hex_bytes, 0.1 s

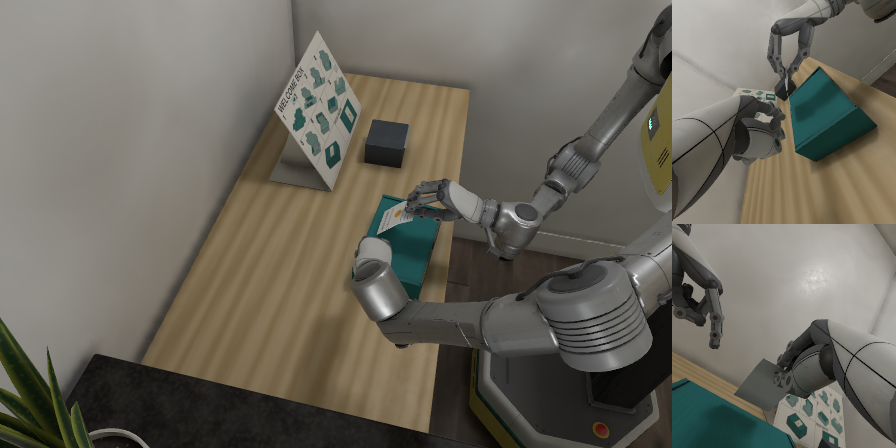R 175 850 791, -80 53 27, -50 -85 17, 0, tips 18 45 133, 24 58 135, 6 59 134, -11 57 131. L 67 879 636, -21 94 28, -22 24 -95, 0, tips 27 -86 102, 31 -119 131, 5 -44 70, -11 -41 64. Base. Camera 1806, 0 75 66, 100 0 0

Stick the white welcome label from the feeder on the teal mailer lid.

8047E781B80880C817FFF800800800800800800800800800800800800800800800800800800FFF800800800800800800800800800800800800800800800
